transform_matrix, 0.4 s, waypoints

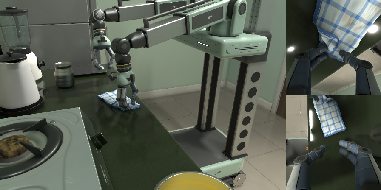R 651 78 118, 0 44 -90, 100 0 0, 28, tips 0 -23 145, 12 22 147, -12 22 147. L 602 324 19, -10 11 -99, -80 -60 1, 28, tips 0 23 146, 12 -22 147, -12 -23 147. Camera 861 1181 462, -32 -86 -41, -94 35 0
right matrix: 0.001 1.000 0.001 0.651 0.900 -0.001 0.436 0.078 0.436 0.000 -0.900 0.118; gripper: 0.028; thumb: 0.000 -0.023 0.145; index: 0.012 0.022 0.147; middle: -0.012 0.022 0.147
left matrix: 0.590 -0.802 -0.096 0.602 -0.794 -0.597 0.110 0.324 -0.146 0.011 -0.989 0.019; gripper: 0.028; thumb: 0.000 0.023 0.146; index: 0.012 -0.022 0.147; middle: -0.012 -0.023 0.147

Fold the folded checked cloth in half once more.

right index: 0.012 0.021 0.147
left matrix: 0.593 -0.802 -0.071 0.601 -0.792 -0.597 0.128 0.324 -0.146 -0.020 -0.989 0.013; gripper: 0.031; thumb: 0.000 0.024 0.146; index: 0.012 -0.025 0.147; middle: -0.012 -0.022 0.147
